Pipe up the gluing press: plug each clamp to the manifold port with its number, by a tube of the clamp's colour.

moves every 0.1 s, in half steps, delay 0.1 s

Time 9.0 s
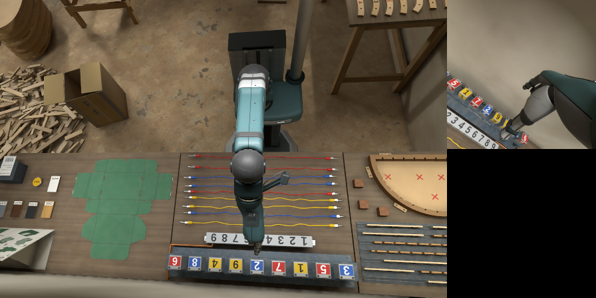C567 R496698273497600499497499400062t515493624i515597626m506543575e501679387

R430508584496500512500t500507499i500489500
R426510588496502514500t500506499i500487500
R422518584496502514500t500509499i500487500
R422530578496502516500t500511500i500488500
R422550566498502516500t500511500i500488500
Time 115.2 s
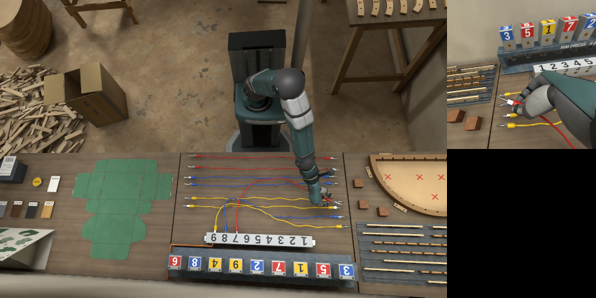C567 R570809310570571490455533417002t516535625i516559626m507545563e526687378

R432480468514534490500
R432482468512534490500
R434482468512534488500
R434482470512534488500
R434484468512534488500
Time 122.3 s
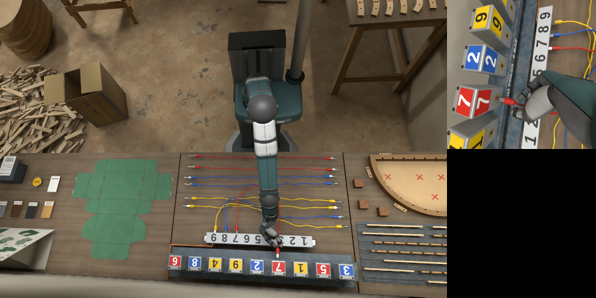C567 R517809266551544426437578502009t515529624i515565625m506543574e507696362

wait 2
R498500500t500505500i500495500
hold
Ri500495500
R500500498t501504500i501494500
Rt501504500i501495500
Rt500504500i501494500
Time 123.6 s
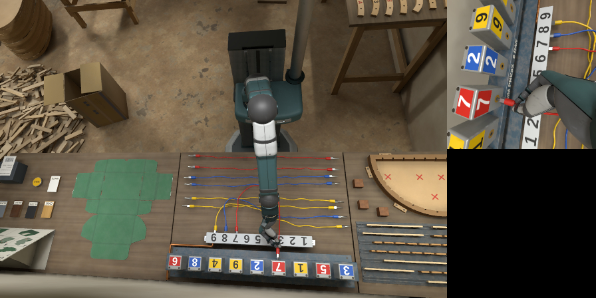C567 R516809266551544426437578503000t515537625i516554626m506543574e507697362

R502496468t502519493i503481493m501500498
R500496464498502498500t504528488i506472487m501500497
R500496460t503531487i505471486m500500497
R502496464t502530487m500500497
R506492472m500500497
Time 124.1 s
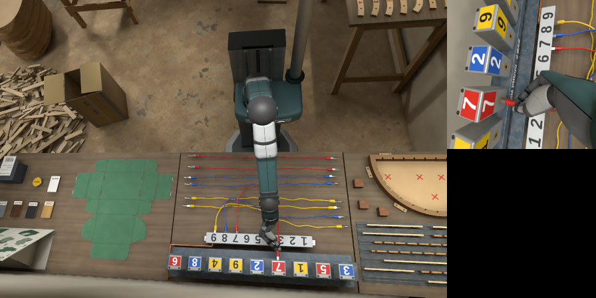C567 R516809262551545426438578504000t514537625i516553626m506543571e507699360

R506496470m500500497
R504498470m500500497
Rm500500497
R504498472m500500497
R504498480m500500497
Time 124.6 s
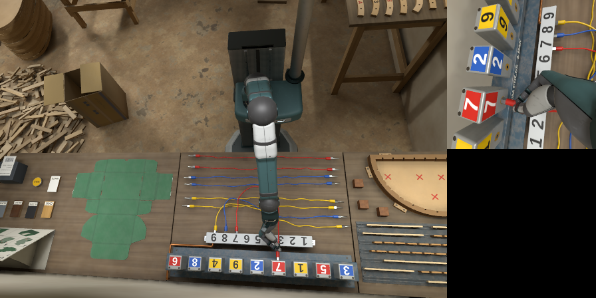C567 R516808262551545426438578504000t514537625i516553626m506543566e507699360

R504500488m500501498
R502502494m500501498
R502502498
Rm500501499
hold
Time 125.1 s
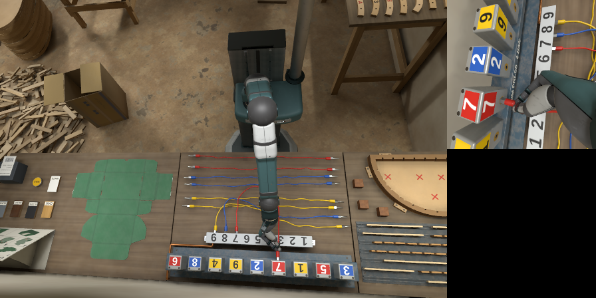C567 R516809263551544426438578503000t514537625i516553626m506545563e507698361

hold
Rt503526489i505475488m500500501
Rt502513495i502489495m500499505
Rt501496498i499507499m500499509
Rt501490499i499512499m500501507
Rt501488500i499512499m500501504
Rt500491501i499511500m500500502
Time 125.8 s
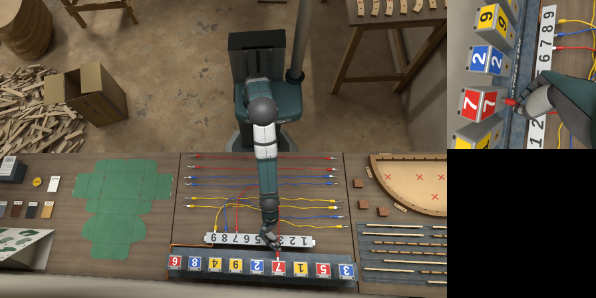C567 R516809262551543426438578503005t515533624i516561625m506545571e507698361

Rt500497500i500504500
Ri500500501m500500501
Rt500501500i500498500m500500501
hold
R490492504m500499501
R476476512500504500500m500499501
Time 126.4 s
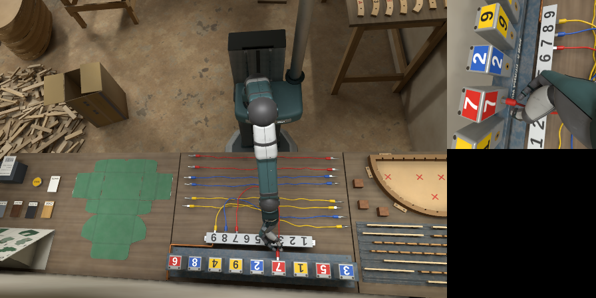C567 R516808262551543425438578503012t515528624i515566625m506544573e507698361

R472456530
R482442552498500502500
R504446566498490508500
R528466572496476514500
R546488570496468516500
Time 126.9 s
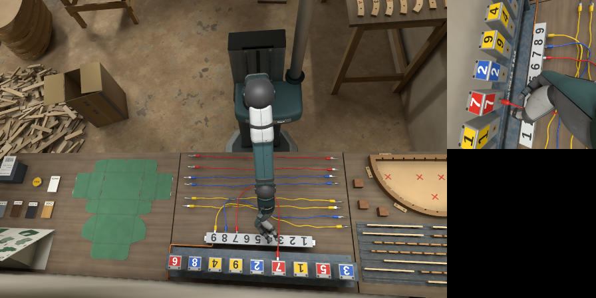C567 R514797276553545428434575498012t515528624i515566625m507543574e506687374

R554498564496466518500
R556502558496466516500
R554504556494466516500
R554506552494466516500
R554506544494466516500
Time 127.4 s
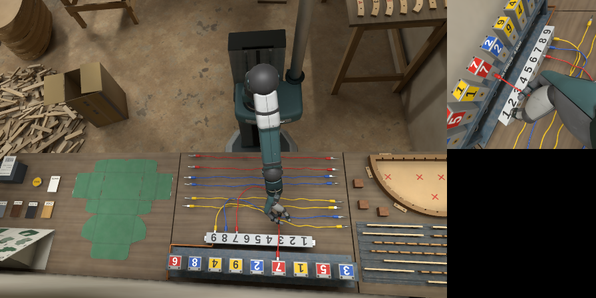C567 R528797291565550443427563474012t515528624i515566625m507543574e509682381

R554508538494466518500
R554508532492466518500
R554510526492466516500
R554512520492466516500
R554514514492466518500
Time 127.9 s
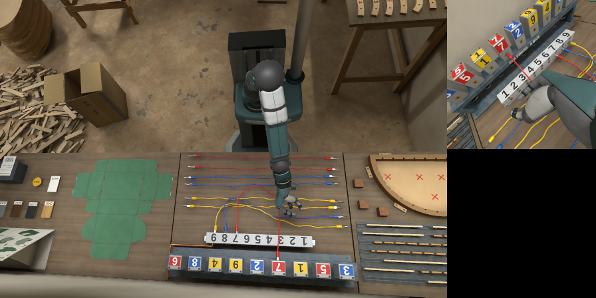C567 R541800300571558460430550448012t515528624i515566625m507543574e513682382

R552514508492468518500
R552516504490468518500
R552516500490468518500
R552518496490468518500
R552520492490468518500
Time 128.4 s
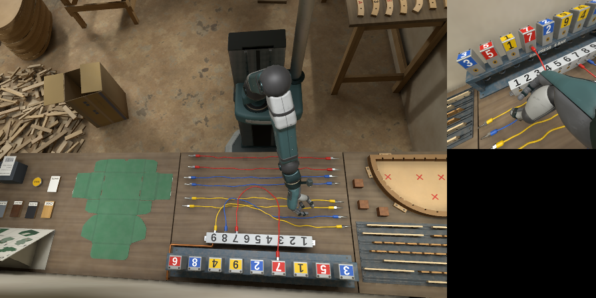C567 R554805301570567476442534426012t515528624i515566625m507543574e519685378

R552520490488468518500
R554522490488468518500
R554526488488470518500
R554530488488470518500
R554538492488470518500
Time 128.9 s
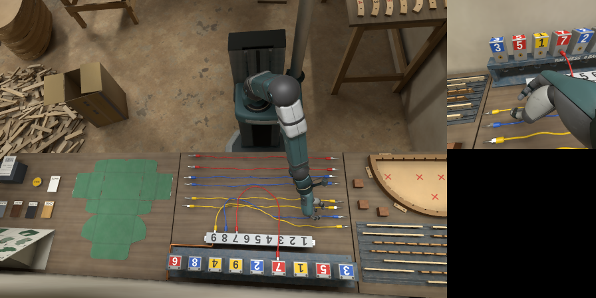C567 R567811298564576487461517410012t515528624i515566625m507543574e526692372

R556548494486470516500
R554558498488472514500
R548564500490476512500
R538564504492482510500
R528558506494488506500
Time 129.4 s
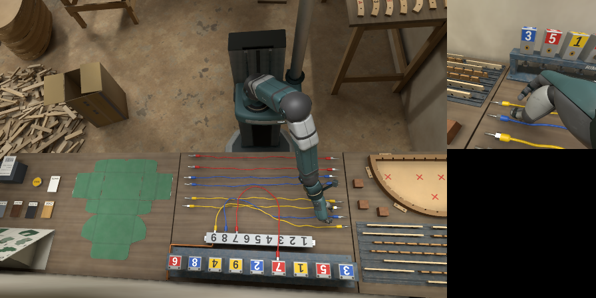C567 R579826298556583493481504402012t515528624i515566625m507543574e535704364

R520548508496492502500
R514536506498494502500
R508522504
hold
hold
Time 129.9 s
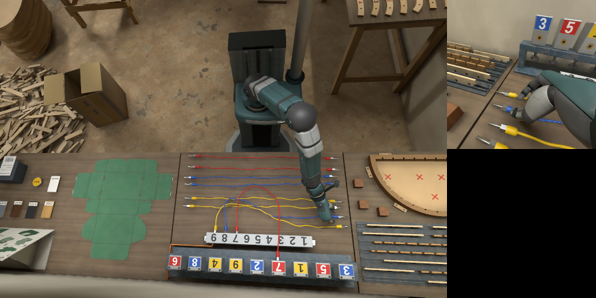C567 R582835299555584494486502401012t515528624i515566625m507543574e539710360

R498500500
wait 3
R508508500500500498500
R516518498
R518526498500498498500
R514528498
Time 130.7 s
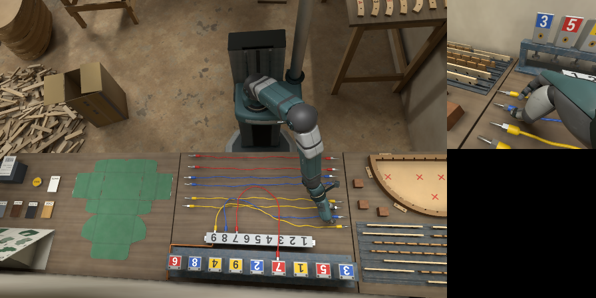C567 R584837299555583495486503401012t515528624i515566625m507543574e540714359

R508528500500500498500
R504526500
R502520500
R500516500
R500512502
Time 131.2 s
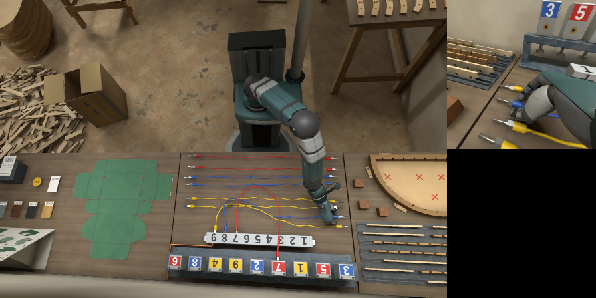C567 R586843299556582494487502401011t515528624i516565625m507543574e542718357

Rt500506499i500497499
Rt500513497i501489497m500500497
Rt501521493i502481494
R500510502t501519493i503482494m500500497
R498516500t500515495i502487496m500500497
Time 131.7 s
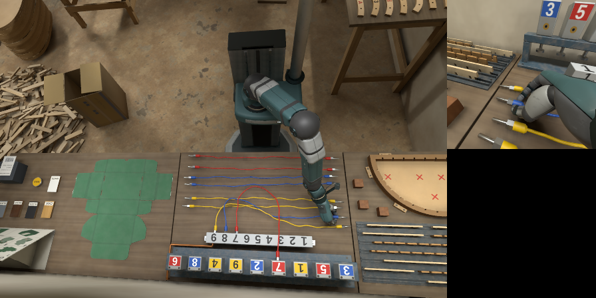C567 R586843299556582494487502401001t517535623i516559623m507543571e542719357

R500522500m500500497
R500524502m500500497
Rm500500497
hold
Rm500500497
hold
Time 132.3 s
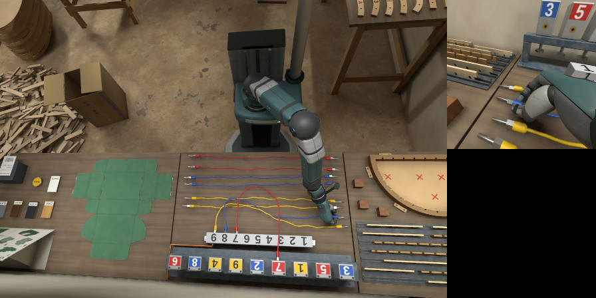C567 R586843299557582494486502401001t518535623i517558623m507544565e542719357

R500520502
R500506504m500501498
R500486510
R498454522504500500500t500516495i502485495
R494428538t501513496i502487495m500501499
R484432566502498498500t500506499i501493498
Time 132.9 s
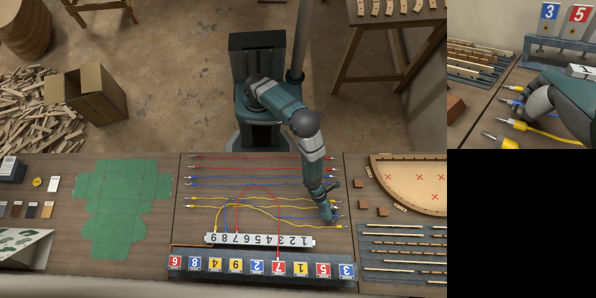C567 R586838301557582495487504401001t517536623i516559624m507545563e541711361

R478454590504496498500t500509497i501491497
R474472606t501512496i502489496
R474484614504494498500t501514495i502487495
R472488614504494500500t501516494i502485494
R474486608506494500500t502516494i503484494
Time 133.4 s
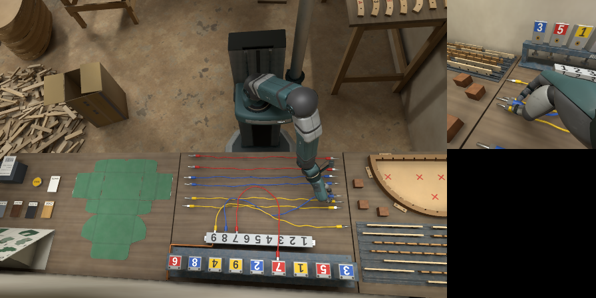C567 R579828326558582499490506401002t516535623i516559624m507545562e539698371

R480472584508498498500t502517494
R482458550512506496500
R466450500512518496500
R442450458512530496500t502515495i501485495
R422456438510536496500t501508497i499491497
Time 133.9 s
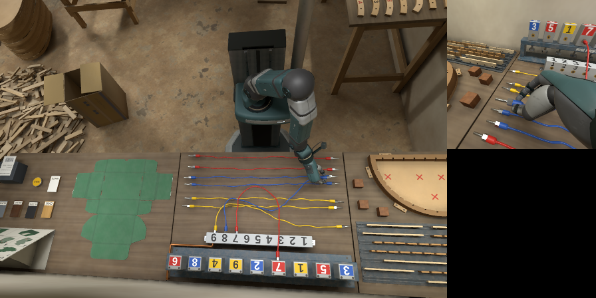C567 R571819338560580501483514402001t516536623i518559624m507545562e531687381

R410462436508536496500t501506498i498493498
R402466442506536498500t502509497i500491496
R398468448506536498500t502512496i502489496
R394470454506536498500t501514495i502487495
R390472458506536498500t501516495i502486495
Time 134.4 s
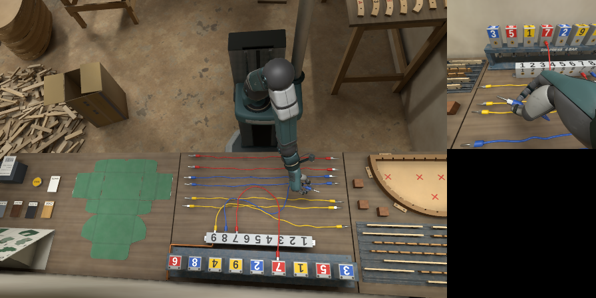C567 R549809323561578488455522414002t518535623i516559624m507545562e516681385

R386472466504536498500t501517494i503484494
R384472472504536498500
R382474478504536498500t501517494i503482493
R382474484504536498500
R380476492502536498500
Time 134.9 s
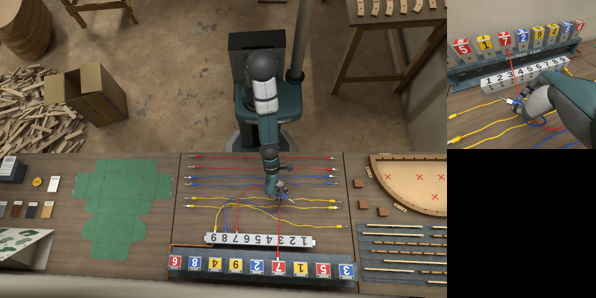C567 R521802315558577472431528433001t518536623i517559624m507545562e505677392

R380478498502536496500
R380480506504536496500
R380480512504536496500
R380482522504538496500
R380482528502538496500
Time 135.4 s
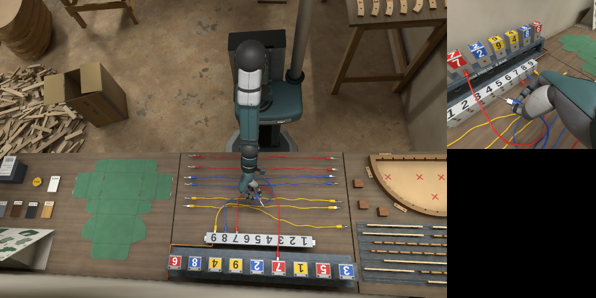C567 R492796316550576458415532458001t518536624i517559624m507545562e498674399

R384486534502538494500
R388490540504538494500
R398498544504538492500
R408508536504536490500
R420518494504528492500
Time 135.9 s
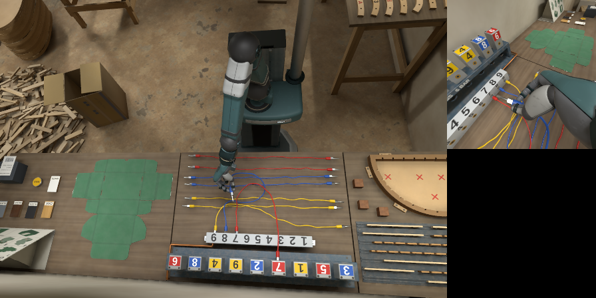C567 R466794324538574445409539489001t518536624i517559624m507545562e494673404

R428522446502516494500
R432524414502510494500
R436524406502508496500
R438522404502506496500
R440522402500506496500
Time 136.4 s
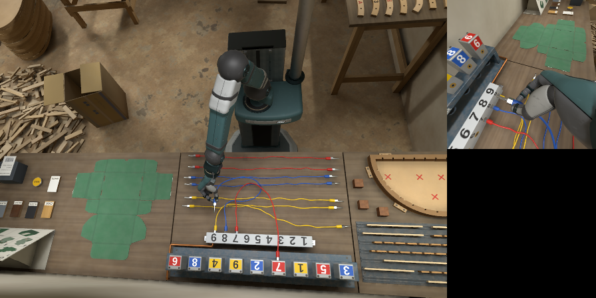C567 R449799308536573442411545502001t518536624i517559624m507545562e483682386

R442524402500506496500
R446524406500506496500
R456520412
R468518420500500498500
R480516432500498500500
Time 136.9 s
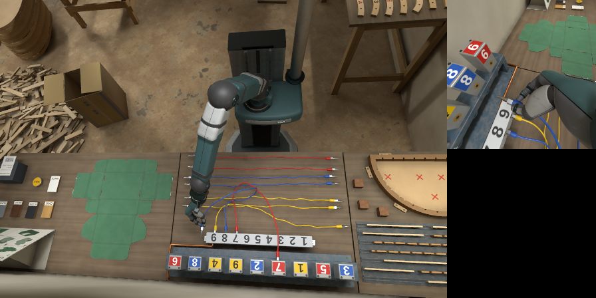C567 R436805283536573441412548506001t518536624i517559624m507545562e475696371

R488514444
R494510458498498500500
R498506472
R500502486t500514495i502485494
Rt499508498i500491497
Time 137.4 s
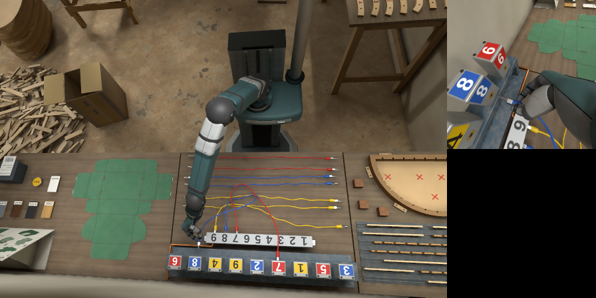C567 R434808272537572442413548505001t518536624i517559624m507545562e473702365

Rt499506498i500493498
hold
hold
hold
R504502494500498500500t500510497i502490497
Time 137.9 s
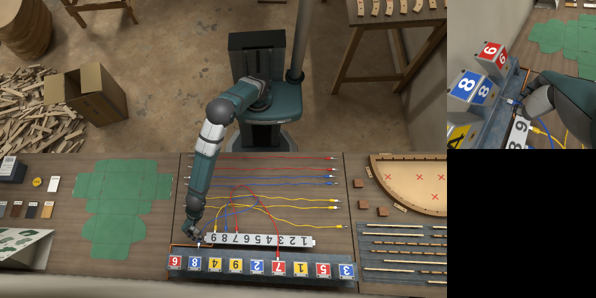C567 R434808272537572442413548504002t517535624i516559625m507545562e473702365

R508502490
R506502488500498500500t500511497i502489496
R500500488
R496502490
R496502492
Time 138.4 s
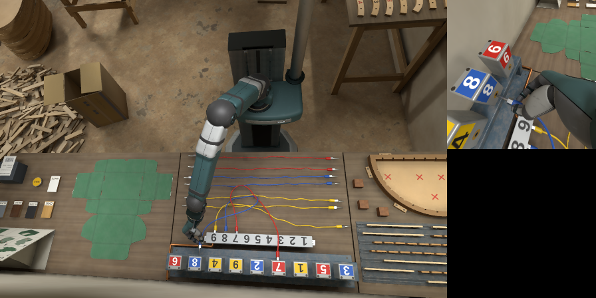C567 R435808269538572442412548503002t517535624i516559625m507545562e473704363

R500500494500498500500
R504496494
R500496492
R496496490
R496498488
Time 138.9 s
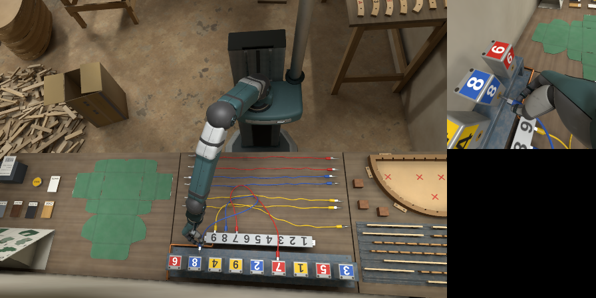C567 R435808267538572442412548503002t517535624i516558624m507545562e473705363

R498498488
R500498488
R502498486500498500500t501514495i502487495
R502500484t502517494i503484494
R500500484t503520493i503481493
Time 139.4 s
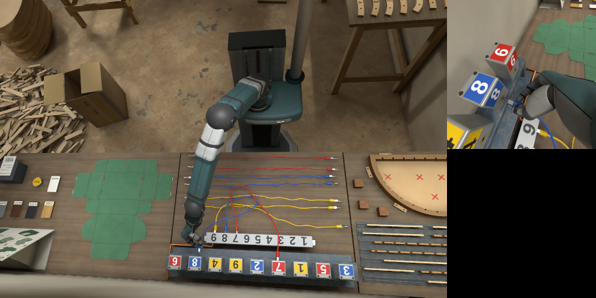C567 R434808265539573443412548502001t515535624i516559624m507545562e473706361

R500500484t504522491i504479491
R500500488t505524490i505476489
Rt505525489i505475488
R502500492
R502500496
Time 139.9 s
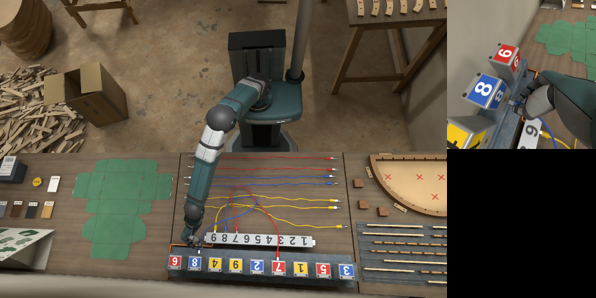C567 R434807264539573443412548502000t515537623i516558624m507545562e472707361

R502502500
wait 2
R502500498t502517493i503481492
R500500500t501506498i501493498
Rt500499500i500501500
Rt500497500i500503500
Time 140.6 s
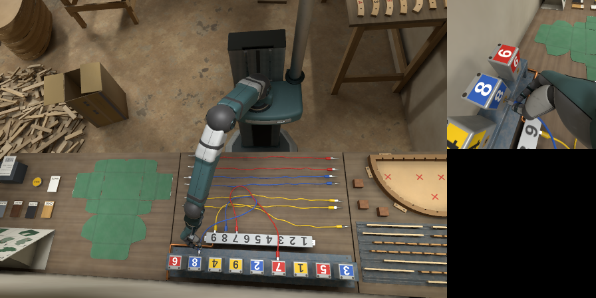C567 R434807264538573443412548502001t517537623i516559625m507545562e472707361

R502502504496502500500t500497500i500503500
R504504512490506502500
R504504520486510502500
R504504524484512500500
R502504520484510500500
